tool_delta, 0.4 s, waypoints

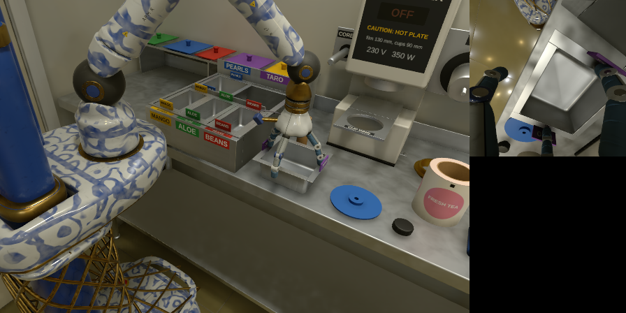R 165 487 722, -1 100 0, 54 0 84, 142, tips 0 -76 147, 75 42 144, -76 42 144. Base. Camera 1425, 3 56 83, 100 -5 0

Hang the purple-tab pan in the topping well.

R503497470498500501500t500501500i528504482m473503483 B500500500
